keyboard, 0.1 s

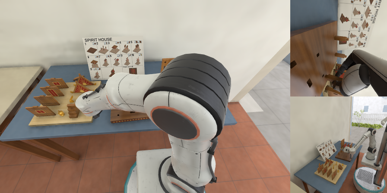R -38 543 433, 83 55 11, -13 0 99, 4, tips 23 48 177, 22 82 179, 9 64 88, -15 61 79, -31 60 72. Base. Head -4 51. Camera 615, 0 78 63, 100 0 0

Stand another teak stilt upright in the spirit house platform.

> f2 s1 x4
